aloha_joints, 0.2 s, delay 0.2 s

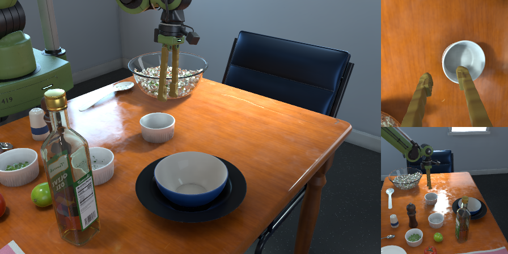R joints -19 23 138 -9 90 10, 630 152 106, 3 -16 -99, 15 -98 16, 40. Torso joints 174. Camera 1268 -532 523, -55 68 -49, 77 63 0
[-0.323, 0.409, 2.410, -0.165, 1.578, 0.168, 0.42, 0.174]

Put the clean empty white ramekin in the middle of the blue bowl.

[-0.313, 0.459, 2.475, -0.163, 1.577, 0.159, 0.42, 0.174]
